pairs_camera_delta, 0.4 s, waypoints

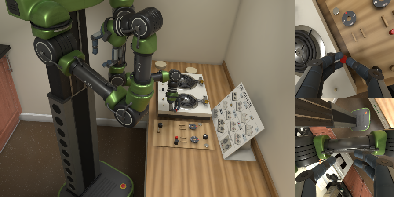R -158 -144 899, -46 53 72, 72 69 -5, 40, tips 0 -29 145, 12 28 146, -12 28 146. L 179 69 1682, 25 72 65, -54 66 -52, 5, tips 0 11 145, 12 -11 147, -12 -10 146. Base. Camera 2049, 6 -78 -62

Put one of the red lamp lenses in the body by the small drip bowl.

R: position x=+0 y=+0 z=+0 grip=+1 thumb thumb_x=+0 thumb_y=+0 thumb_z=+0 index index_x=+0 index_y=+0 index_z=+0 middle middle_x=+0 middle_y=+0 middle_z=+0 | L: position x=-62 y=-51 z=+52 rotation rx=-4.8 ry=-41.1 rz=-13.2 grip=-5 thumb thumb_x=+0 thumb_y=-8 thumb_z=-3 index index_x=+0 index_y=+7 index_z=-2 middle middle_x=+0 middle_y=+6 middle_z=-2 | base forward=+0 left=+0 turn_left=+0.0
